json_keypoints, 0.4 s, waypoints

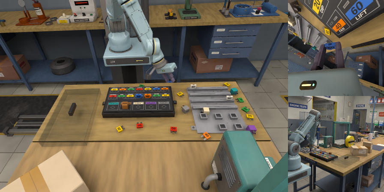R 484 290 934, 20 43 -88, -59 -67 -46, 26. Base. Camera 1229 185 1485, -75 -3 -66, 1 100 -5
{"arm": {"points": [460.3, 238.1, 1039.9, 497.3, 305.1, 944.6, 470.2, 274.0, 923.5]}, "base": [0.0, 0.0, 0.000]}

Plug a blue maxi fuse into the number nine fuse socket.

{"arm": {"points": [440.8, 204.1, 1032.2, 501.8, 269.2, 950.0, 490.0, 242.6, 928.2]}, "base": [0.0, 0.1, 0.000]}
